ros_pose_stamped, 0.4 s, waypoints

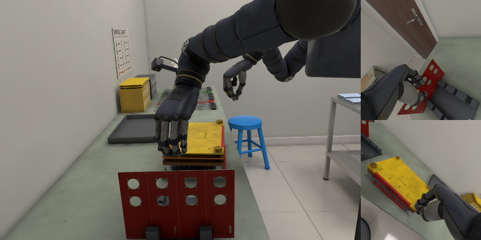R 376 -21 208, 0 0 -100, 86 52 0, 0, tips 15 42 124, 24 50 125, 6 50 125, -10 41 60, -21 40 55. L 337 495 206, 0 0 -100, -2 -100 0, 17, tips 15 -31 124, 21 -63 125, 4 -63 125, -13 -63 122, -28 -65 109. Base. Camera 17 994 448, 49 -82 -29, -87 -49 -5
right_pose: {position: {x: 0.3757, y: -0.0207, z: 0.2084}, orientation: {x: 0.492, y: 0.870, z: -0.002, w: 0.001}}
right_gripper: {position: 0.0000}
right_thumb: {thumb_x: 0.0153, thumb_y: 0.0419, thumb_z: 0.1238}
right_index: {index_x: 0.0238, index_y: 0.0504, index_z: 0.1253}
right_middle: {middle_x: 0.0060, middle_y: 0.0496, middle_z: 0.1250}
right_ring: {ring_x: -0.0095, ring_y: 0.0410, ring_z: 0.0600}
right_little: {little_x: -0.0215, little_y: 0.0401, little_z: 0.0546}
left_pose: {position: {x: 0.3366, y: 0.4950, z: 0.2062}, orientation: {x: 1.000, y: -0.012, z: 0.002, w: 0.000}}
left_gripper: {position: 0.0167}
left_thumb: {thumb_x: 0.0150, thumb_y: -0.0311, thumb_z: 0.1243}
left_index: {index_x: 0.0208, index_y: -0.0629, index_z: 0.1250}
left_middle: {middle_x: 0.0043, middle_y: -0.0628, middle_z: 0.1249}
left_ring: {ring_x: -0.0126, ring_y: -0.0633, ring_z: 0.1216}
left_little: {little_x: -0.0277, little_y: -0.0650, little_z: 0.1094}
base: {forward: 0.0000, left: 0.0000, turn_left: 0.000}

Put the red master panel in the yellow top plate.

right_pose: {position: {x: 0.3757, y: -0.0206, z: 0.2084}, orientation: {x: 0.492, y: 0.870, z: -0.002, w: 0.001}}
right_thumb: {thumb_x: 0.0153, thumb_y: 0.0444, thumb_z: 0.1231}
right_index: {index_x: 0.0237, index_y: 0.0492, index_z: 0.1249}
right_middle: {middle_x: 0.0061, middle_y: 0.0483, middle_z: 0.1242}
right_ring: {ring_x: -0.0096, ring_y: 0.0411, ring_z: 0.0600}
right_little: {little_x: -0.0212, little_y: 0.0400, little_z: 0.0547}
left_pose: {position: {x: 0.3136, y: 0.5267, z: 0.2083}, orientation: {x: 0.979, y: 0.205, z: -0.001, w: 0.000}}
left_gripper: {position: 0.0166}
left_thumb: {thumb_x: 0.0149, thumb_y: -0.0310, thumb_z: 0.1241}
left_index: {index_x: 0.0207, index_y: -0.0630, index_z: 0.1249}
left_middle: {middle_x: 0.0043, middle_y: -0.0630, middle_z: 0.1250}
left_ring: {ring_x: -0.0127, ring_y: -0.0632, ring_z: 0.1216}
left_little: {little_x: -0.0276, little_y: -0.0649, little_z: 0.1094}
